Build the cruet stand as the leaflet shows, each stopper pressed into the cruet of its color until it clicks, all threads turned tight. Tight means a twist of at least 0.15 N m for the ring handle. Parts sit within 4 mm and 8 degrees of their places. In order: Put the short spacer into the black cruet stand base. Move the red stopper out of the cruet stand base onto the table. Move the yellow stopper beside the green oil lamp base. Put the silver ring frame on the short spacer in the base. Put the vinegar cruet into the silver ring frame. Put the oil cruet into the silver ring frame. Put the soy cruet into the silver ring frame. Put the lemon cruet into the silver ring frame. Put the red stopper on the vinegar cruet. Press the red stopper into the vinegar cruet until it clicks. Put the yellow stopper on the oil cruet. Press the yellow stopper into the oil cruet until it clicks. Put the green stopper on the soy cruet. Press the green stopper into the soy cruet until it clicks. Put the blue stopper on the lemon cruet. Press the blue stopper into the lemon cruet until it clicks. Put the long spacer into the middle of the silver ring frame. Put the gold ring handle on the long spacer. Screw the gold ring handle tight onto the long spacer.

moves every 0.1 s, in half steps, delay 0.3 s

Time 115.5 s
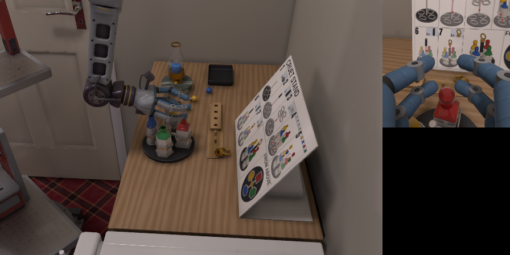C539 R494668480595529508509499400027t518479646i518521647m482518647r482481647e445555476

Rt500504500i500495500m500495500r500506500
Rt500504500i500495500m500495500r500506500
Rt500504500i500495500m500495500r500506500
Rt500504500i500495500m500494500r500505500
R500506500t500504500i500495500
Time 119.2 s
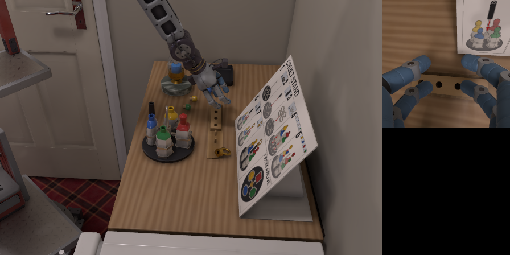C539 R524685518550585515505514401036t518474646i518526647m482526647r482474647e441554493

R442530589490494552500
R443526578492494547500
R451522558493496535500
R468520534496498522500
R482516518
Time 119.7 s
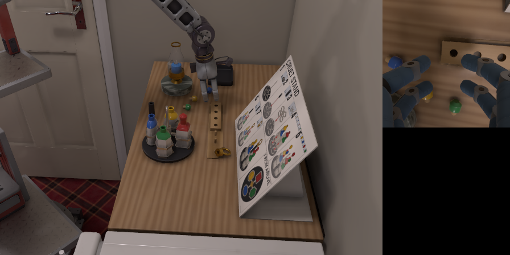C539 R514692537512599510505510401036t518474646i518526647m482526647r482474647e441568503

R496510504500500504500
hold
hold
R499498498
hold
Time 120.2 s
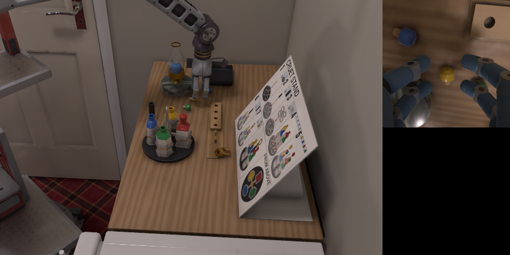C539 R506697545494600506505507400036t518474646i518526647m482526647r482474647e440579509

hold
R500504500
R500508500
R500512500
R498512501501500497500
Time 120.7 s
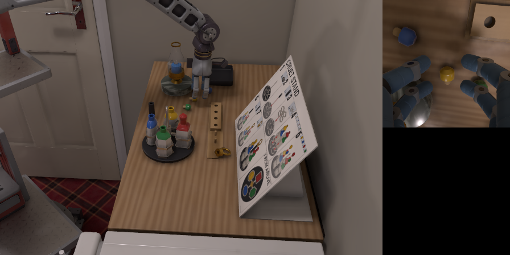C539 R506697545494600506505507400036t518474646i518526647m482526647r482474647e441579508

R498512501
R500512500
R503512501
R500512500
R498512501
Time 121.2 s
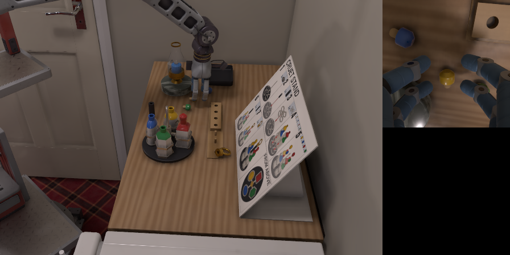C539 R506699545495600507505507400036t518474646i518526647m482526647r482474647e441580509

R500512500
R500512500
R500512500
R500512500
R500512500
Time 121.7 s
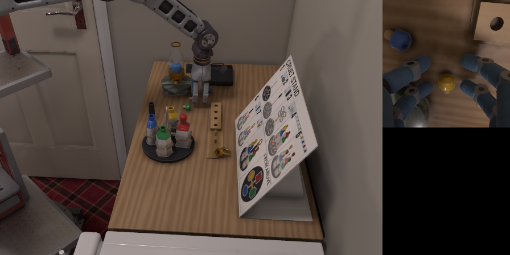C539 R506702545495600507505507400036t518474646i518526647m482526647r482474647e441583509

R500512500
R500500500
Ri500501501
hold
hold
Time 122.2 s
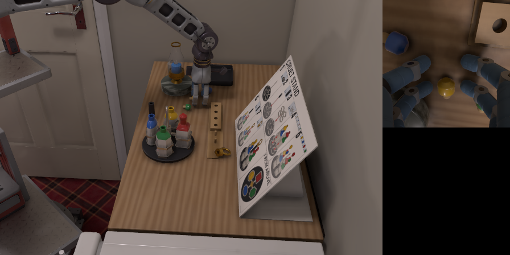C539 R506704545495600506505507400035t518474646i518525646m482526647r482474647e441585509

R500500500
hold
Rm500486500r500514500
Rm500486501r500513501
Rm500486500r500514500
Rm500487499r500513499
Rm500482496r500517497
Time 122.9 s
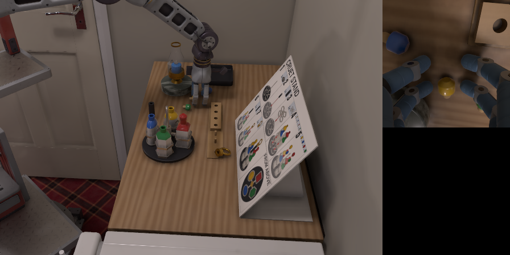C539 R506704545495600507505507400036t518474646i518526647m482524647r482476647e441585509

Rr500518496
hold
hold
hold
hold
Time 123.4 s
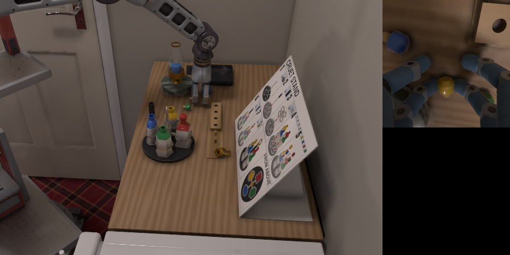C539 R506704545495600507505507400036t518474646i518526647m482516650r482482650e441584509

R500496500
R497486499502502499500
R487474497506506499500
R474464493512514496500
R457462486518524491500
R442462478521534485500
R433462464515540477500
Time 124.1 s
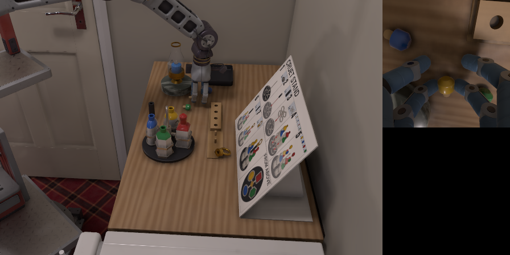C539 R505701545495600508503509400036t518474646i518526647m482516650r482483651e441580508

R434462453508540471500
R443468453497530468500
R456474457490520467500
R465476471487514466500
R470474472488512463500
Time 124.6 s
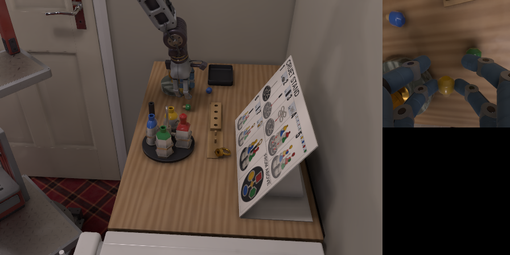C539 R492691539515597521479524405036t518474646i518526647m482516650r482483651e435551504

R470466463483518457500
R470458454475524450500
R472452440464530446500
R478450428458532443500
R484452423453534443500
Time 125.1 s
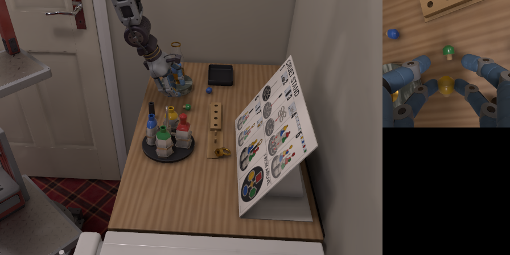C539 R485684529547588508472523407036t518474646i518526647m482516650r482483651e427539509

R491458424450534445500
R500468428450536449500
R504480433451538451500
R504494445459536458500
R501506457467532465500
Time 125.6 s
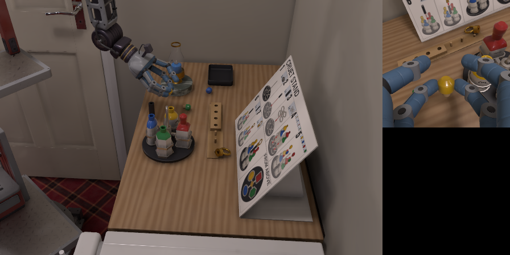C539 R481670511579552466455509411036t518474646i518526647m482516650r482483651e420544523

R501510470478522478500
R503514483487512487500
R501508493495506494500
hold
hold
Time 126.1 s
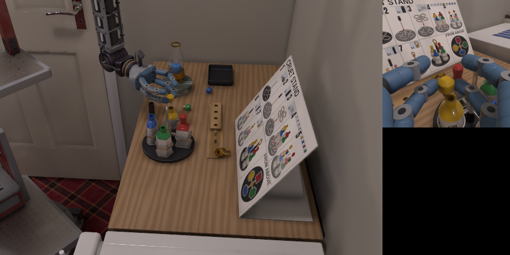C539 R481667497575510435434501425036t518474646i518526647m482516650r482483651e425567530

hold
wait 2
R500502500
R500506500497500499500
R500510500
R500510500497500499500
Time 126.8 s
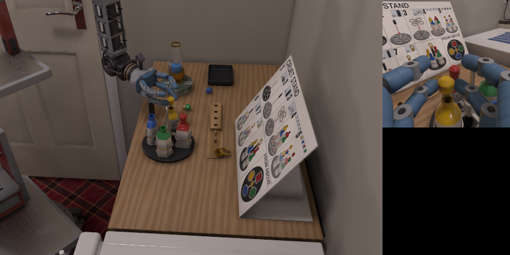C539 R481668496574506433432501426036t518474646i518526647m482516650r482483651e426570530

R500508500
R500506500
R500504500
R500504500
hold
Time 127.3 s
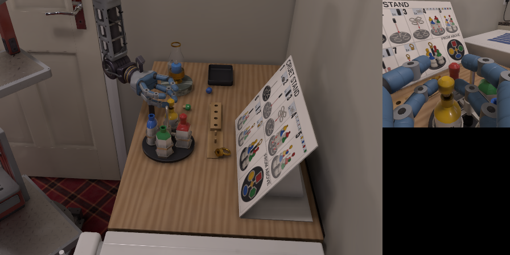C539 R481670496574505432432500426036t518474646i518526647m482516650r482483651e426573531

R500504500
R500504500
R500508500
R500510500
R500512500
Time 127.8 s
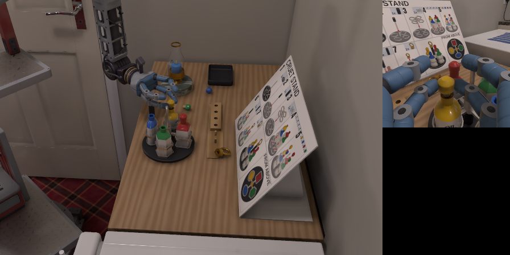C539 R481671496574505432432500426036t518474646i518526647m482516650r482483651e426574531

R500512500
R500512500
R500500500
hold
hold
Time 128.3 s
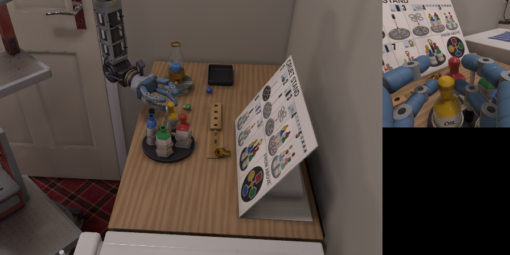C539 R481673496574504432432500426036t518474646i518526647m482516650r482483651e426576531

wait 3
Rm500497499r500503499
Rm500510500r500493500
Rm500514500r500490500
Rm500516499r500489500
Rm500505499r500496499
Rm500497498r500501498
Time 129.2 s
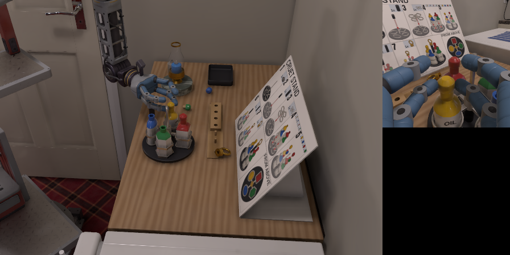C539 R481673496574505432432500426036t518474646i518526647m482520650r482480651e426576531

Rm500494498r500503497
Rm500496498r500502497
Rm500498498
hold
hold
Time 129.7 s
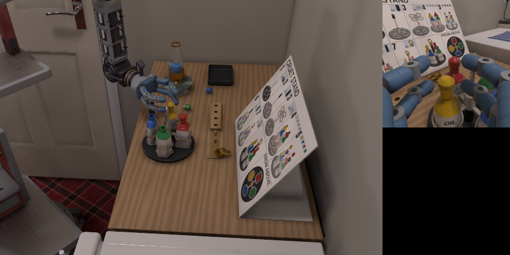C539 R481673496574505432432500426036t518474646i518526647m482525648r482476648e426576531

R501488497t500501500i500498500m500497500r500503500
R503476496500498500500t500505500i500495500m500495500r500506500
R506468495i500495500m500495500
R506472495t500504500i500495500m500494500r500506500
R504482496t500504500i500495500m500495500r500506500
Rt500504500i500495500m500495500r500506500
Rt500504500i500495500m500494500r500506500
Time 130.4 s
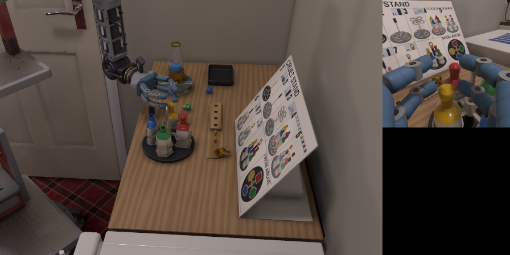C539 R482670496574505433433500426031t518477646i518524647m482521647r482479647e426572530

Rt500504500i500495500m500494500r500506500
Rt500504500i500495500m500494500r500506500
Rt500504501i500495500m500494500r500506500
Rt500504501i500495500m500494500r500506500
Rt500505500i500495500m500494500
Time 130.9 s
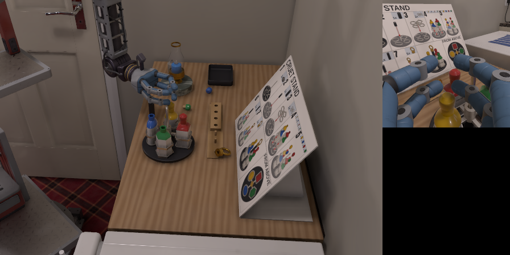C539 R482667495574505433433500426018t518483646i518517647m482514647r482488647e426570529

R498506501t500506500i500495500
R498510501t500506499i500494500r500502499
R500512500t500506500i500495500
R500510500t500509496i500487494m500485492r500515492
R500510500t500522487i500468479m500466477r500534477
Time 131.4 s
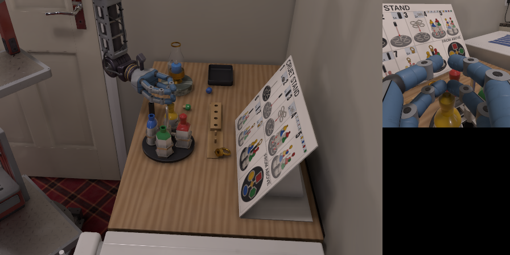C539 R482667495574505433433500426005t518489647i518510647m482507648r482494648e426570529

R500514500t500518490i500473484m500471483r500528483
R500516500t500515492i500477487m500475486r500525486
R500520500t500507496i500488494m500486493r500514493
R500522500t500500499i500497499m500495498r500505498
R500500500500500500500i500497498
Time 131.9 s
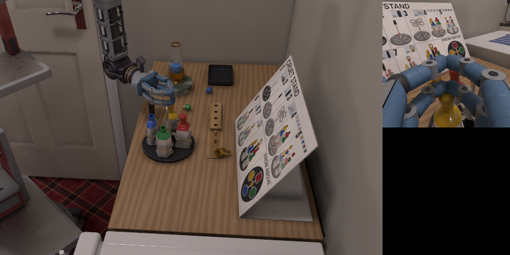C539 R482669495574504433433500426000t518496646i518505646m482505647r482495647e427572529

R499500498501500502500m500495497r500504497
Rt500502498i500497498r500504497
Rm500495497
hold
Rt500502499
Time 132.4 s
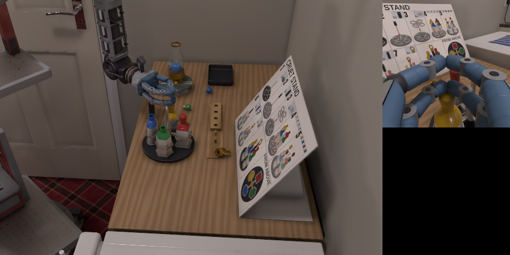C539 R482669495574503433433500426000t518493646i518506646m482506647r482494647e427573529

R498502501501500502500i500498499m500496498r500504498
R496496502504498503500t500496500i500504500m500502499r500497499
R496488504505496506500t500486501i500514501m500514500r500485500
R496480513513488512500t500480501i500521501m500522501r500478501
R494478523521478521500m500520501
R489484537536470531500m500512500
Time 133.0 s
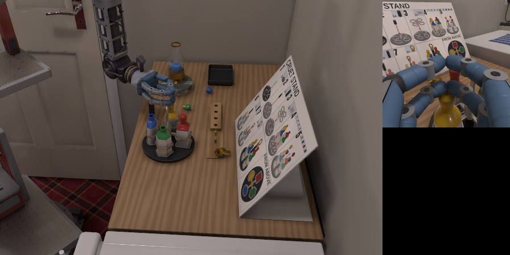C539 R482668495575505434433501425000t518491645i518507646m482507646r482493646e427572529

R486496547547466541500r500496500
R488510560555466548500i500501500m500501500
R496522569560468553500t500501500
R511530575560470557500m500499500r500501500
R522534576556470559500
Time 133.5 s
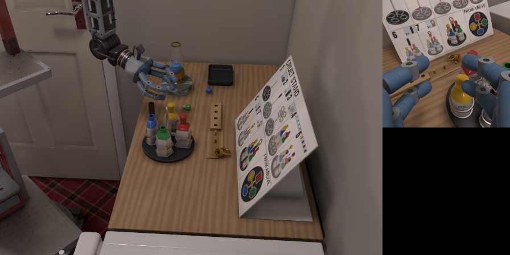C539 R480666503581535453448507415039t518473646i518527647m482528646r482472647e422550526

R532534564547474559500i500499500
R536532549535478556500m500499500r500501500
R536528531522482549500m500499500
R533526521514488542500
R534526519510490538500
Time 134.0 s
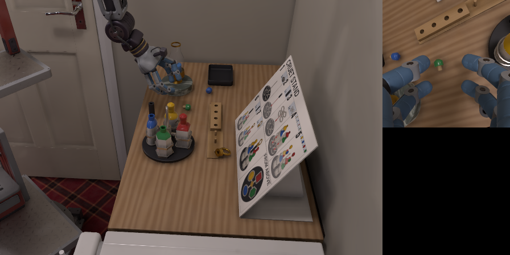C539 R482675522558581500462527412038t518473646i518527647m482527647r482473647e423533509

R538528526508488538500
R547538532502480539500
R553548529493474539500
R552556514481472534500
R544554498476476528500
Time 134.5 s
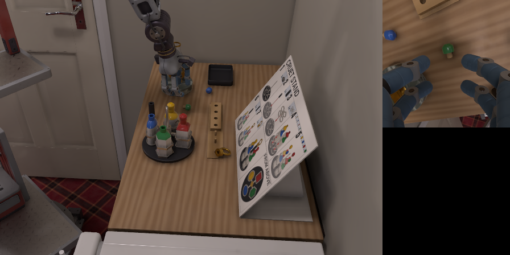C539 R490683530520597517463523410037t518473646i518526647m482526646r482474647e431540501

R528544493481484516500
R515528495488492508500
R506512499
R503506501
hold
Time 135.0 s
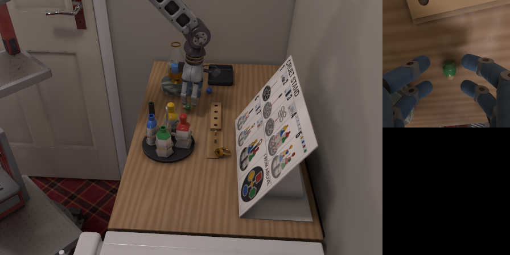C539 R499696532494600503478502402037t518473646i518526647m482526646r482474647e440565503

hold
hold
R500502500499498498500
R502504499499496498500
R502508499
R501510497500496500500
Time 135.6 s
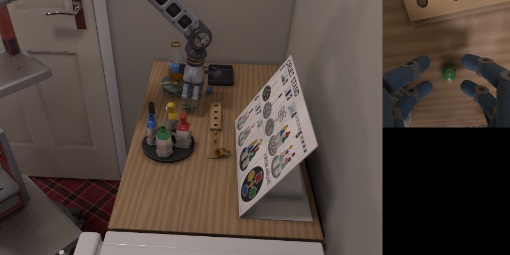C539 R500697531494600502479501402037t518473646i518526647m482526646r482474647e441568504

R501508497499496498500
R502506499499496498500
R502508499499496498500
R500512500
R500512500
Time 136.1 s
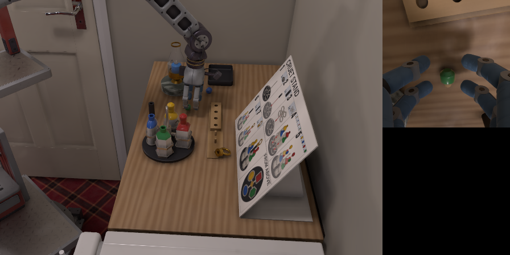C539 R500699531495600501482500402037t518473646i518526647m482526646r482474647e441569504

R500512500
R500510500
R500510500
R500510500
R500512500
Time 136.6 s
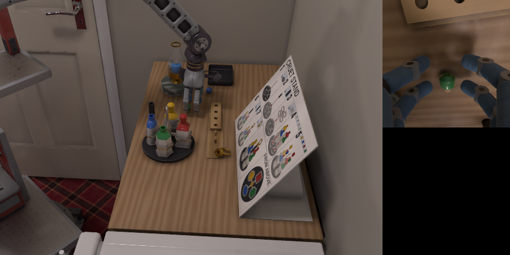C539 R500701531495600501484500401037t518473646i518526647m482526646r482474647e441571504

R500512500
R500512500
R500512500
R500512500
R500500500
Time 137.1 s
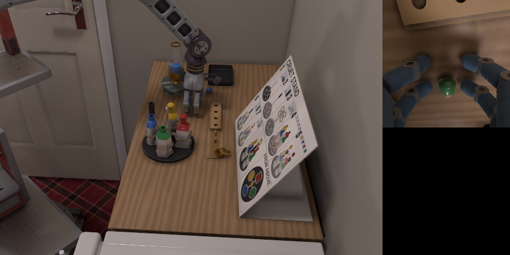C539 R500704531495600501483500401037t518473646i518526647m482526646r482474647e442574504

hold
hold
hold
hold
hold
R500498500
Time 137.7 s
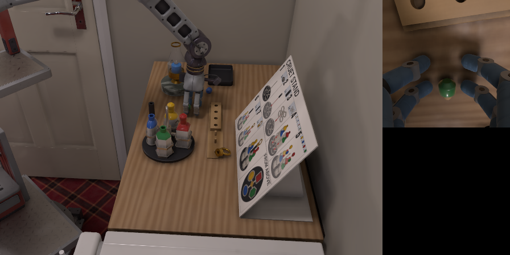C539 R500705531496600501483500401037t518474646i518526647m482526646r482474647e442574504

hold
R500498500
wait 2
Rm500487501r500514501
hold
Rm500486500r500514500
Rm500487498r500512498
Rm500483497r500519495
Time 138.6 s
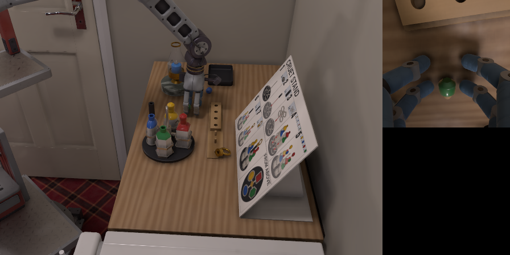C539 R500704531495600501483500401037t518474646i518526647m482525647r482475647e442574504

Rm500482496
hold
Rr500517495
hold
hold
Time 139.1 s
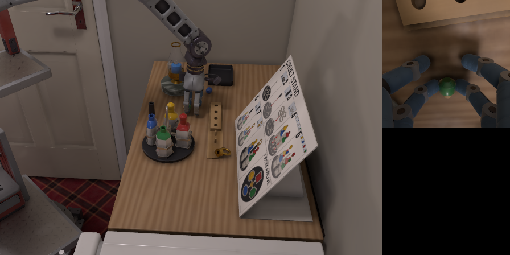C539 R500704531495600501483500401037t518474646i518526647m482518650r482484650e442574504

R498492501
R496480502499498498500
R487458502499490494500
R476440501500478487500
R457422495500464478500
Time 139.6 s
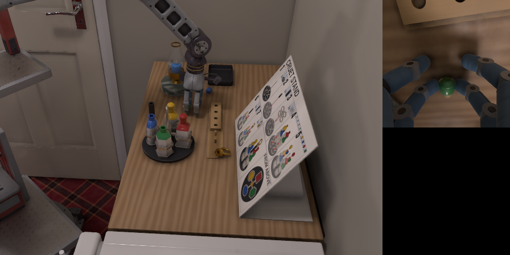C539 R500703531495600501484500401037t518474646i518526647m482517650r482483650e442573504

R439414490498454470500
R428418487504452467500
R426430486509458469500
R436448479512470471500
R445458476514482475500
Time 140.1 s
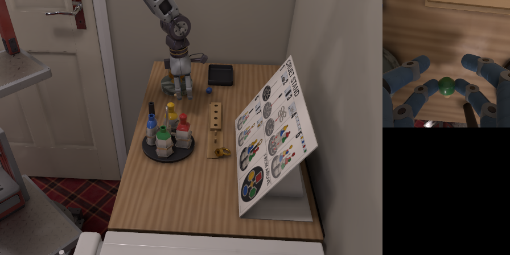C539 R491686530513599502511500401037t518473646i518526647m482517650r482483650e434550505

R452466466514486475500
R450466454515486472500
R445466431516482470500
R443466412518480469500
R445472395519480466500
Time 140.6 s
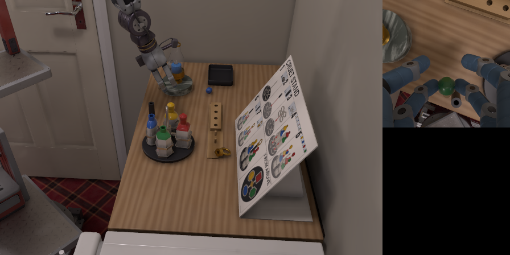C539 R477673524535592518533506406037t518473646i518526647m482517650r482483650e424528499

R454478386521486462500
R477488377523494457500
R498494376523502453500
R525504380524508445500
R543508389522510442500
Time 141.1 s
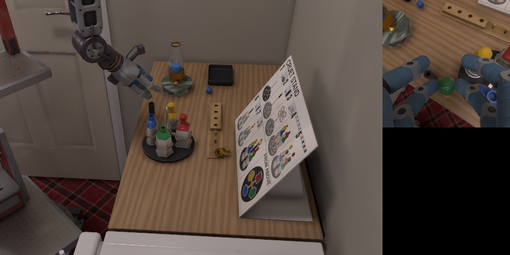C539 R466666503554576536548508412037t518473646i518526647m482517650r482483650e427523479

R548516404519510444500
R541516426513508451500
R529518454508506467500
R517514476504504480500
R507508492
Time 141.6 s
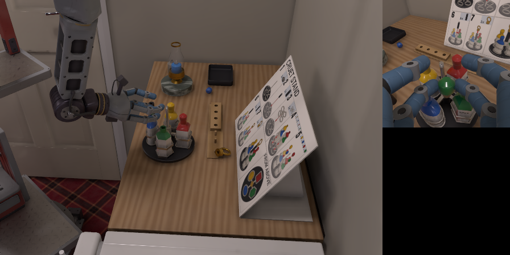C539 R473665473583533544546503411037t518474646i518526647m482517650r482483650e440549443

R503504496
hold
hold
hold
R500502500502500495500
R500506500505498488500
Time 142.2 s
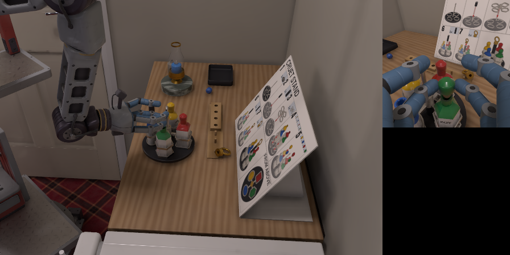C539 R476667469588521543544500410037t518474646i518526647m482517650r482483650e443561435

R503510501508498480500
R501512502510500475500
R499510503509500478500
R498508501507500483500
hold
R499502498
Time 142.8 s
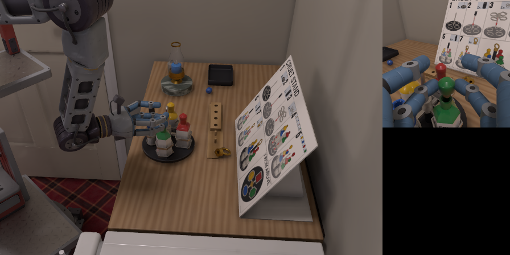C539 R477668469589511544545499411037t518474646i518526647m482517650r482483650e445571433

hold
hold
hold
R499502503
R499506503
